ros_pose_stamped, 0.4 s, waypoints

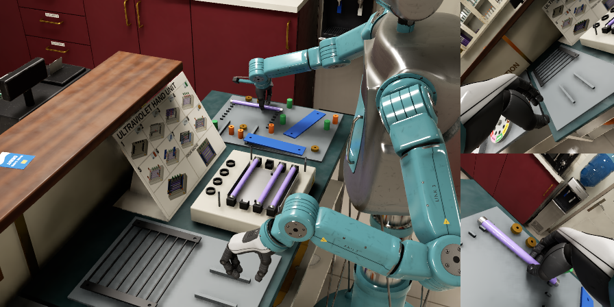R 441 -599 23, 0 0 -100, -22 -98 0, 11, tips 15 33 124, 24 59 125, 6 59 124. L 349 441 203, 0 0 -100, -98 18 0, 30, tips 15 -24 124, 23 -69 125, 7 -70 125. Base. Camera 227 1266 1070, 15 -81 -56, -99 -17 -2
right_pose: {position: {x: 0.4408, y: -0.5992, z: 0.0234}, orientation: {x: -0.994, y: 0.109, z: 0.000, w: 0.000}}
right_gripper: {position: 0.0108}
right_thumb: {thumb_x: 0.0151, thumb_y: 0.0333, thumb_z: 0.1236}
right_index: {index_x: 0.0238, index_y: 0.0589, index_z: 0.1251}
right_middle: {middle_x: 0.0060, middle_y: 0.0592, middle_z: 0.1244}
left_pose: {position: {x: 0.3493, y: 0.4405, z: 0.2029}, orientation: {x: 0.641, y: -0.767, z: 0.001, w: 0.001}}
left_gripper: {position: 0.0302}
left_thumb: {thumb_x: 0.0148, thumb_y: -0.0241, thumb_z: 0.1243}
left_index: {index_x: 0.0235, index_y: -0.0689, index_z: 0.1253}
left_middle: {middle_x: 0.0068, middle_y: -0.0696, middle_z: 0.1251}
base: {forward: 0.0000, left: 0.0000, turn_left: 0.000}

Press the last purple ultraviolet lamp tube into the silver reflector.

right_pose: {position: {x: 0.4409, y: -0.5988, z: 0.0670}, orientation: {x: -0.994, y: 0.109, z: 0.000, w: 0.000}}
right_gripper: {position: 0.0000}
right_thumb: {thumb_x: 0.0161, thumb_y: 0.0464, thumb_z: 0.1192}
right_index: {index_x: 0.0228, index_y: 0.0509, index_z: 0.1231}
right_middle: {middle_x: 0.0056, middle_y: 0.0541, middle_z: 0.1223}
left_pose: {position: {x: 0.3491, y: 0.4405, z: 0.2031}, orientation: {x: 0.641, y: -0.768, z: 0.004, w: -0.002}}
left_gripper: {position: 0.0297}
left_thumb: {thumb_x: 0.0150, thumb_y: -0.0248, thumb_z: 0.1242}
left_index: {index_x: 0.0234, index_y: -0.0691, index_z: 0.1252}
base: {forward: 0.0000, left: -0.0003, turn_left: 0.000}
